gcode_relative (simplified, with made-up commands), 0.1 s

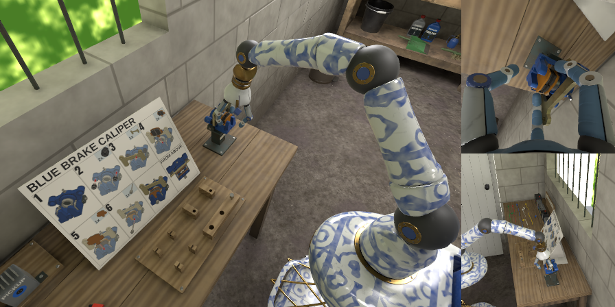R 636 -172 151, 16 3 -99, 99 -2 16, 67, tips 0 -44 147, 40 15 148, -34 16 146. Base. Camera 299 450 786, 30 -58 -76, -85 -52 5

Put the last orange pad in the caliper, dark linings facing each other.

G91 G1 X0.0 Y0.0 Z0.0 A0.0 B0.0 C0.0 S77.4
